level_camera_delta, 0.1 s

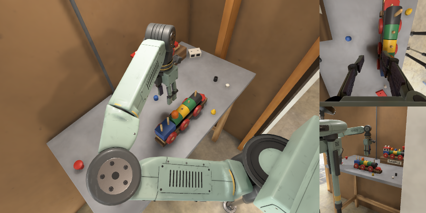R -18 509 427, 1 100 0, 73 -1 -68, 46. Base. Camera 667, -7 81 59, 100 9 0

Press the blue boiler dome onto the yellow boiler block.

R477533543500500501500 B500500500
